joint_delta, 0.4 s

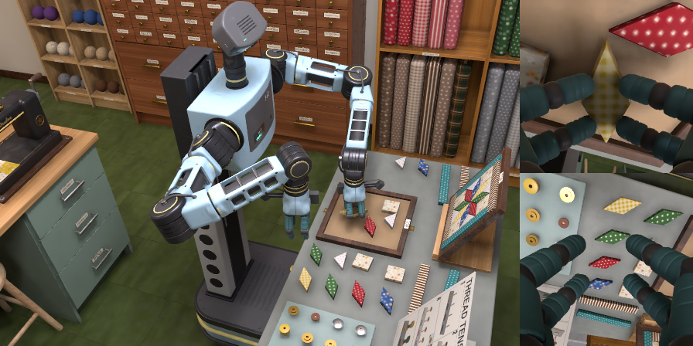R joints 126 86 -105 126 -75 105 116, 350 -337 262, 0 0 -100, -27 96 0, 30, tips 19 -23 131, 19 23 131, -19 23 131, -19 -23 131. L joints 82 12 -103 92 -98 76 14, 412 -23 34, 0 0 -100, 38 -92 0, 15, tips 19 15 110, 19 -16 110, -19 -15 110, -19 15 109. Torso joints 646. Base. Camera 704 -1212 1250, -35 68 -64, 92 38 -10

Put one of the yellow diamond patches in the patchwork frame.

R500500500500500500500501t500500500i500500500m500500500r500500500 L490496492489492490491485t500496498i500506496m500506496r500495497 B500500500
